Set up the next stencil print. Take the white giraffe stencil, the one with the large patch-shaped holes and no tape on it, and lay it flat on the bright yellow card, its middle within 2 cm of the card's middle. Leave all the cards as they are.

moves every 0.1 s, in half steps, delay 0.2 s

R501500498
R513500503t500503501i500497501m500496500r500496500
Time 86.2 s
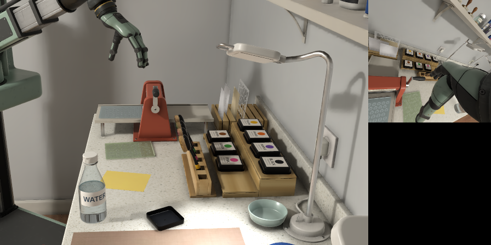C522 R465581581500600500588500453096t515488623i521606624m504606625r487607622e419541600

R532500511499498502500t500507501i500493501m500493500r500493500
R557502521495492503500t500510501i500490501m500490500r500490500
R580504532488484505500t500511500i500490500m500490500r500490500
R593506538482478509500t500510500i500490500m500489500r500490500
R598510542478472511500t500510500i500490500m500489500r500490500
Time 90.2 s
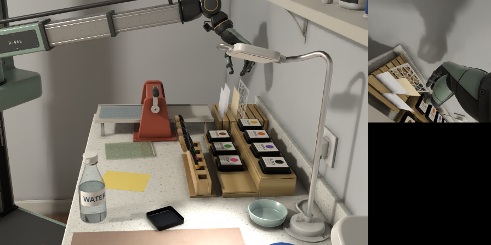C522 R552600623493587451599514510022t515528625i521565625m504565625r488566622e504554642

R507542504
R497536500
R496528499
hold
R498506499
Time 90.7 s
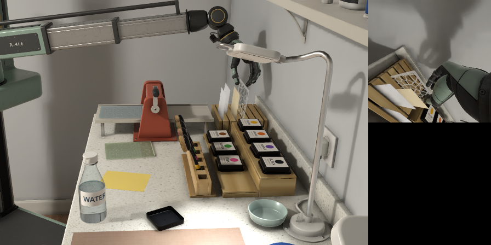C522 R557610626493587451598514510022t515528625i521565625m504565625r488566622e509563644

hold
hold
hold
Rt500505500i500497500m500497500r500496500
Rt500506500i500495500m500495500r500495500
Rt500506500i500495500m500495500r500495500
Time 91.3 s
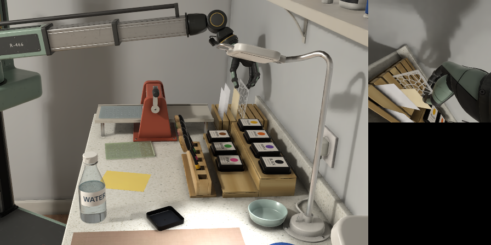C522 R556612626493587451599514510022t515528625i521565625m504565625r488566622e508565645

Rt500505500i500495500m500495500r500495500
Rt500505500i500495500m500495500r500495500
Rt500505500i500495500m500495500r500495500
Rt500505500i500495500m500495500r500494500
Rt500505500i500494500m500495500r500494500
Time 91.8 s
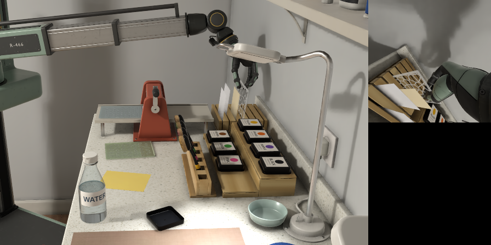C522 R556612626493587451599514510005t515537625i521557626m504557625r488558622e508565645

R500492497t500503499i500498499m500499499
R500482497t501507497i500497498m500499499r500495500
R500466497500500497500t501512496i500495498m500498499
R500452497501500496500t501512496i499494498m500497499
R497436497500500490500m500496498
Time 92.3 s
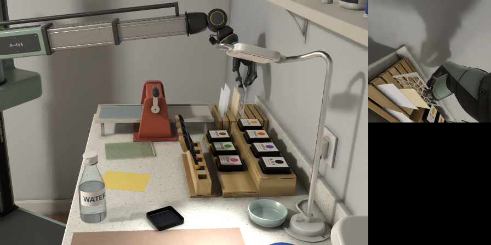C522 R556611626493587451599514510000t515542624i521554625m504554625r487550622e508564644

R491424498501500486500i499493497m500495498
R484416497502500481500
R480408496503500474500
R475410495503500471500
R471416494503500468500
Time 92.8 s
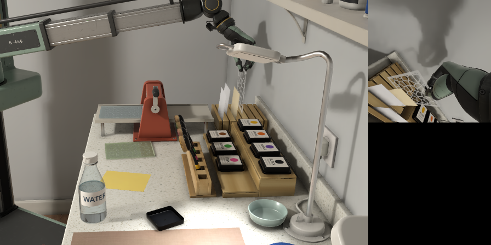C522 R555595626502587452599504510000t515543624i521554625m504553625r487548622e504554644

R471432494503500471500
R475446495503500474500
R483464496501500483500
R490480497500500490500
hold
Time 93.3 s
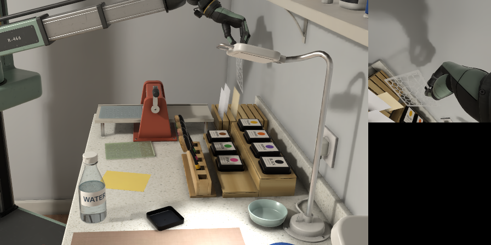C522 R550579625521586454598482510000t515543624i521554625m503553625r488548622e489545643

hold
hold
R490494481
R476490462500498500500
R460484441499494502500
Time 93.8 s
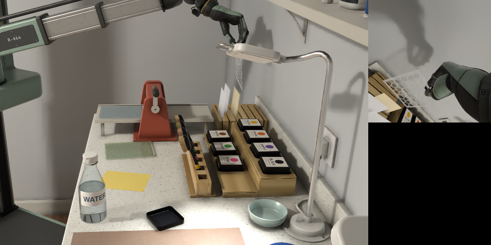C522 R549578625523585454597479510000t515543624i521554625m503553625r488548622e486545642

R449480430499490502500
R441474415497486503500
R435468405497480503500
R431464399496474505500
R429464397496470505500
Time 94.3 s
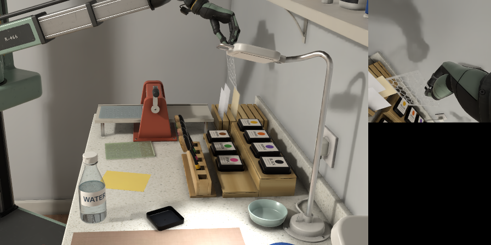C522 R540574611526585454597480517000t515543624i521554625m503553625r487548622e478542630

R429466397495466506500
R429466397495464506500
R429468397494462508500
R429468397494460508500t500509497
R431472399494458508500
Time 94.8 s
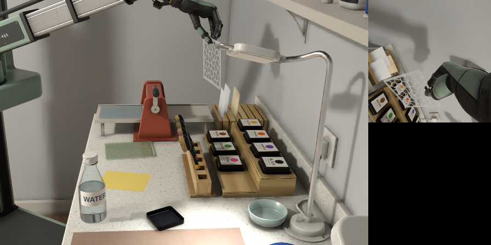C522 R524566588533585459590485542000t515543624i521554625m503553625r487548622e462535604

R432474397494458508500
R432478400494458508500
R434482401494458508500
R434488401494458508500
R434494401494458508500
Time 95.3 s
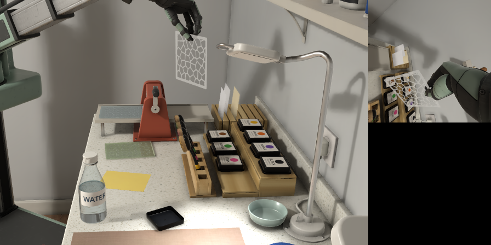C522 R508560566541585466572492569000t515542624i521553625m503553625r488548622e451527576

R434500401494458508500
R435508400492458509500
R433518398492460509500
R432528397494460511500
R432540400495464509500
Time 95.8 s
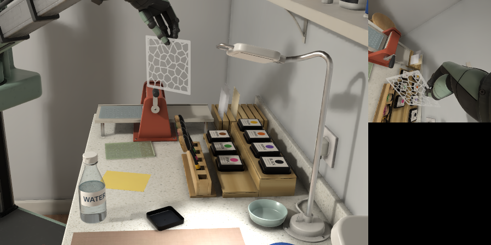C522 R493559544546585476546500589000t515542624i521553625m503553625r487548622e443524548

R437550404496466507500
R442564410495472506500
R445574416495476506500
R449586424496484505500
R454594433497490503500
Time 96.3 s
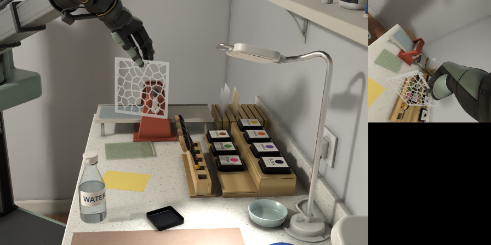C522 R478570523547587486520505598000t515542624i521553625m503553625r488548622e437530522

R462598445499494502500
R468594453
R474588463m501495497
R479580469
R485570477
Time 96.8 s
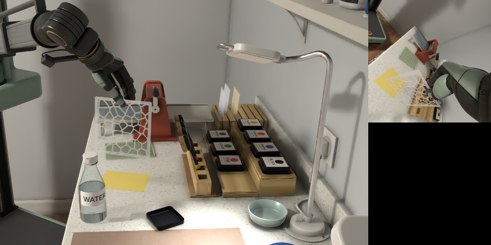C522 R469592510547587488513506599000t515542624i521553625m504553625r488548622e431547508

R490558484
R492548488
R494536492
R497522495
hold
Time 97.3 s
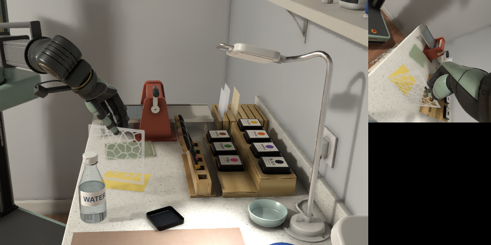C522 R466606505547587488513507599000t515542624i521553625m504553625r488548622e428561504

hold
R500498500
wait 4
R502498501
hold
hold
R502514501499496502500
R502530504499494502500t501510496m500497498
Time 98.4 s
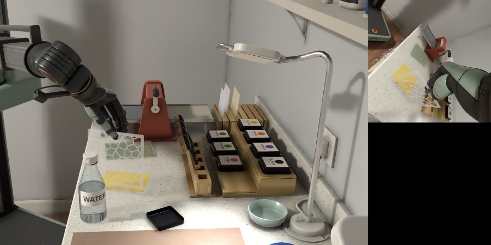C522 R466608505547587488513507599000t515542624i521553625m504553625r488548622e427563504

R504540517496492502500
R507538532492492501500
R508534553480494502500
R511530566469496503500
R510530570461498507500
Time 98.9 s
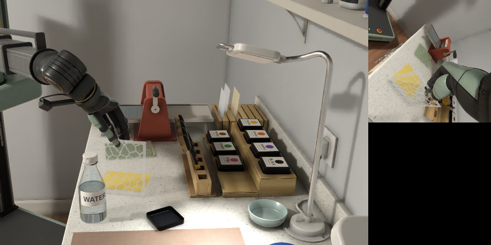C522 R466615508547587487508510599000t515542624i521553625m504553625r488548622e429568506

R509530564456500506500
R508536556455500507500
R508542550455500507500
R507548548456500506500
R504554545459500505500
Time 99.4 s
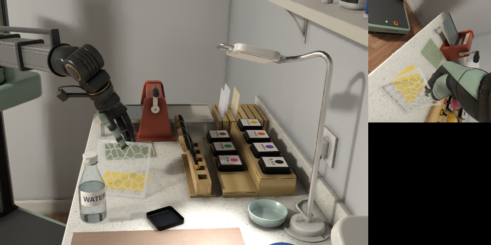C522 R468622522543581461506541591000t515542624i521553625m504553624r488548622e431570532

R504556539468500505500
R503556534477500502500
R504552527489500501500
R502546520
R501536511
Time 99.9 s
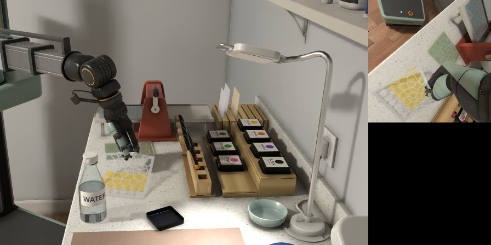C522 R469634530540570441504563577000t515542624i521553625m504553624r488548622e432580554

R502528507500500500500
R502516504
hold
hold
hold
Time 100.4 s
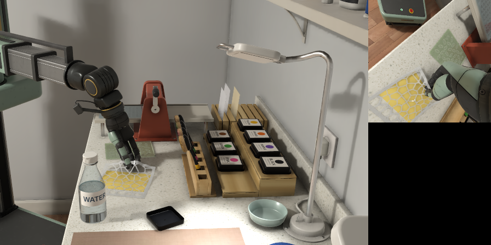C522 R470641532540569440504564577000t515542624i521553625m504553624r488548622e433587558

R500500503t500505498i500497499m500498499
R501500506t501500500i500499500m500499500
R501498508t500499500i500501500m500501500r500501500
R501496508
R502496510t500499500i500501500m500501500r500502500
R501494511i500502500m500502500r500502500
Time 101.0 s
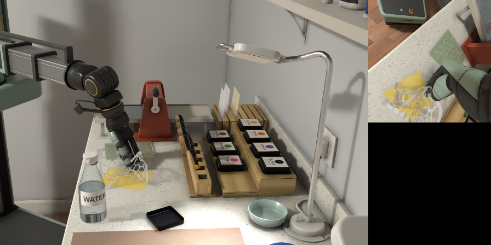C522 R470641533540569440504564577000t515541624i521554625m504554625r488548622e432587559

R503490515t500495500i500505500m500505500r500506500
R503484518t500491500i500508500m500509500r500511500
R503474515t500488500i500511500m500511500r500515500
R501462508t500488500i500511500m500512500r500515500
R498450496t500488500i500511500m500511500
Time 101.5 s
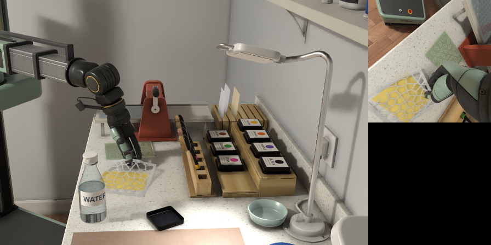C522 R470640536540569440504564577009t515536624i521559625m504559625r488555622e433586562

R498444483t500489500i500510500m500511501r500511500
R497438469m500506501r500509500
R496436458
R494438451
R494446451
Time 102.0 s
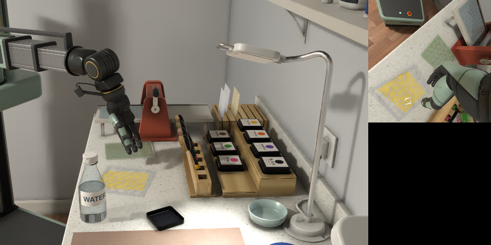C522 R470629535540569440504564577043t515519624i521576625m504577625r487575622e433577560

R494458456
R495470465
R498482480
hold
R500498497
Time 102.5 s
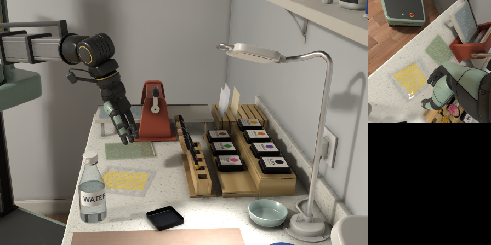C522 R469618525540569440504564577044t515517624i521577625m504577626r487578622e432567551

hold
hold
hold
hold
hold
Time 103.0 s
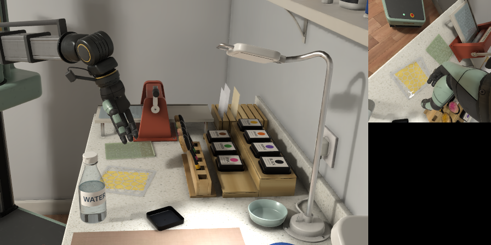C522 R469617524540569440504564577044t515517624i521577625m504577626r487578622e432566550

hold
hold
hold
hold
hold
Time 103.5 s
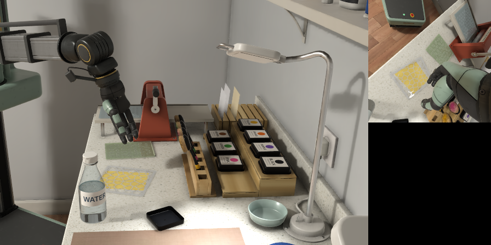C522 R469617524540569440504564577044t515517624i521577625m504577626r487578622e432567550

done
